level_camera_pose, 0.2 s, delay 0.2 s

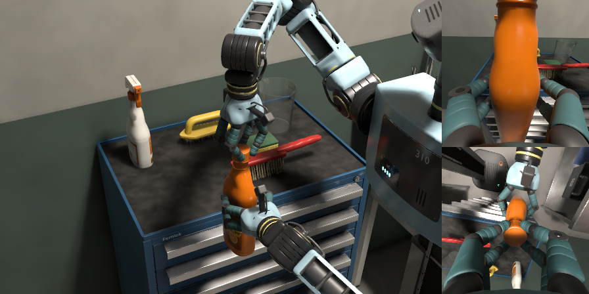R 34 670 961, 0 100 0, -80 0 -60, 14, tips 19 -15 130, 19 15 130, -19 15 130, -19 -15 130. L 33 814 962, -40 21 89, 91 0 41, 52, tips 18 33 131, 19 -35 131, -19 -36 131, -19 32 130. Camera 962, -1 57 82, 100 1 0
R509668490500600500420500440014t500500500i500500500m500500500r500500500 L508703490460521589591500541052t500500500i500500500m500500500r500500500

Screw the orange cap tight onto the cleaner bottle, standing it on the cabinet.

R509667490500600500420500440000t499517493i502473485m502472484r502529483 L509703490460521589591500541037t500476494i500540486m500539487r500463486
